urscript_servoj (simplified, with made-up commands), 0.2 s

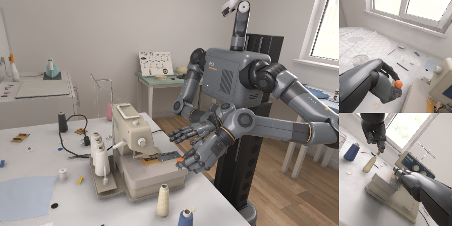R joints 27 -1 -84 102 -37 -106 85, 372 156 841, 42 -3 -91, 91 -6 42, 28, tips 63 100 76, 33 141 98, 6 148 107, -22 142 99. L joints -20 64 1 136 31 -52 106, 513 304 912, 42 -60 -69, -72 -68 15, 6, tips 17 -31 123, 25 -62 124, 6 -45 64, -14 -43 56. Torso joints 589. Base. Camera 849 767 1312, -47 -79 -38, -87 49 6
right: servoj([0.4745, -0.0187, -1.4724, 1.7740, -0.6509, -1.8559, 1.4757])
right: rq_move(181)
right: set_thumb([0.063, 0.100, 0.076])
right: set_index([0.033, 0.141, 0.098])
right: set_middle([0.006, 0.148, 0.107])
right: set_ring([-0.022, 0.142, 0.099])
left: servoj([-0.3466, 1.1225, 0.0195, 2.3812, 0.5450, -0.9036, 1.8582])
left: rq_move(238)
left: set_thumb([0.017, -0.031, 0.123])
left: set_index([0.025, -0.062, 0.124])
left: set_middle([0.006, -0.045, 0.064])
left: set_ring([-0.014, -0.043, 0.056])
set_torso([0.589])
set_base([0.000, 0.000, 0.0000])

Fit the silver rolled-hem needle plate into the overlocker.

right: rq_move(252)
right: set_thumb([0.054, 0.090, 0.089])
right: set_index([0.031, 0.125, 0.112])
right: set_middle([0.006, 0.072, 0.121])
right: set_ring([-0.017, 0.089, 0.121])
left: rq_move(255)
left: set_thumb([0.019, -0.043, 0.120])
left: set_index([0.024, -0.050, 0.120])
set_base([0.000, 0.000, -0.0001])
